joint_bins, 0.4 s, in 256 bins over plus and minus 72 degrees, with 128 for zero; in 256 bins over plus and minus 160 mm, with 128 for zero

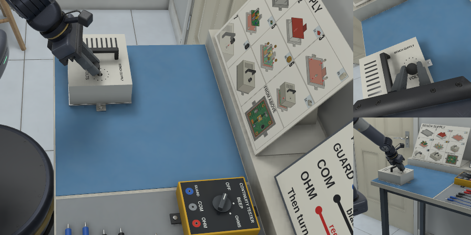R joints 12 11 121 43 21 119, 453 -26 101, 57 13 -81, 21 -98 0, 24. Torso joints 460. Base. Camera 654 -847 886, 1 67 -74, 98 12 13

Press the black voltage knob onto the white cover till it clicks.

125 130 125 122 128 136 0 128 128 128 128
